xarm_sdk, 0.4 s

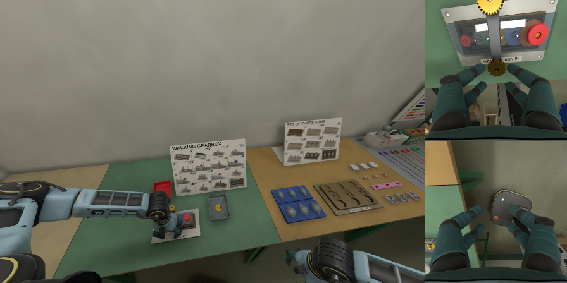R 261 -255 128, -1 0 -100, -95 -32 0, 41, tips 19 -29 131, 19 28 131, -19 28 131, -19 -29 131. L 300 235 94, -5 -1 -100, 24 -97 0, 35, tips 19 25 131, 19 -26 131, -19 -26 131, -19 25 131. Base. Camera 135 16 780, 74 15 -65, 20 -98 0
right.set_servo_cartesian([261.2, -255.0, 128.4, 179.7, 0.2, -71.4])
right.set_gripper_position(313)
right.move_thumb(18.8, -29.0, 131.3)
right.move_index(18.6, 28.4, 130.8)
right.move_middle(-18.6, 28.4, 131.2)
right.move_ring(-18.6, -29.1, 130.6)
left.set_servo_cartesian([300.1, 235.2, 93.8, -179.8, 3.1, 14.1])
left.set_gripper_position(265)
left.move_thumb(18.6, 25.4, 131.2)
left.move_index(18.6, -25.7, 131.1)
left.move_middle(-18.6, -25.5, 130.9)
left.move_ring(-18.6, 25.2, 130.8)
base.move(0.0, 0.0, 0.0)

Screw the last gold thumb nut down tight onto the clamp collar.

right.set_servo_cartesian([261.4, -255.2, 128.5, 179.7, 0.1, -71.4])
right.set_gripper_position(315)
right.move_index(18.6, 28.7, 130.9)
right.move_middle(-18.6, 28.8, 131.2)
right.move_ring(-18.6, -29.5, 130.6)
left.set_servo_cartesian([313.1, 221.7, 93.1, -179.8, 2.9, 74.1])
left.set_gripper_position(261)
left.move_thumb(18.6, 25.2, 131.4)
left.move_index(18.6, -25.2, 131.0)
left.move_middle(-18.6, -25.8, 130.8)
left.move_ring(-18.6, 25.3, 130.7)
